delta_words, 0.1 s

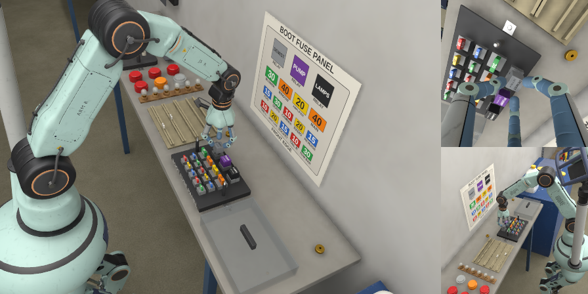R 48 780 851, 1 100 0, 90 -1 44, 33, tips 0 -24 146, 20 12 146, -23 13 146. Base. Camera 1753, 5 69 72, 100 -7 0

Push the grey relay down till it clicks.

R close 7t500504500i496498500m502499500
